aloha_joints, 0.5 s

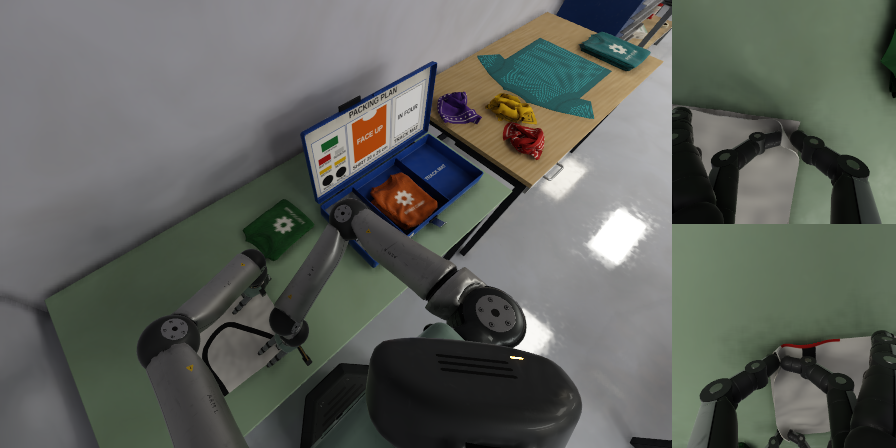R joints 85 2 -117 108 -65 -24 104, 392 33 17, 19 5 -98, 0 100 5, 0, tips 0 -14 141, 23 94 136, 0 4 139, -23 95 136. L joints 90 1 -125 73 -56 -3 -105, 601 25 17, 21 6 -98, 0 -100 -6, 5, tips 0 16 141, 23 -97 134, 0 -7 140, -23 -97 134. Torso joints 775. Base. Camera 163 70 1053, 38 -36 -85, -66 -75 3
[1.574, 0.020, -2.188, 1.274, -0.974, -0.052, -1.838, 0.04, 0.000, 0.016, 0.141, 0.023, -0.097, 0.134, 0.000, -0.007, 0.140, -0.023, -0.097, 0.134, 1.486, 0.040, -2.046, 1.878, -1.137, -0.420, 1.813, 0.00, 0.000, -0.014, 0.141, 0.023, 0.094, 0.136, 0.000, 0.004, 0.139, -0.023, 0.095, 0.136, 0.775, 0.000, 0.000, 0.000]

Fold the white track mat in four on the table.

[1.574, 0.020, -2.190, 1.275, -0.975, -0.054, -1.838, 0.23, 0.000, 0.024, 0.146, 0.023, -0.101, 0.131, 0.000, -0.024, 0.149, -0.023, -0.103, 0.130, 1.484, 0.040, -2.046, 1.874, -1.134, -0.420, 1.808, 0.23, 0.000, -0.025, 0.146, 0.023, 0.102, 0.129, 0.000, 0.021, 0.147, -0.023, 0.103, 0.129, 0.775, 0.000, 0.000, 0.000]
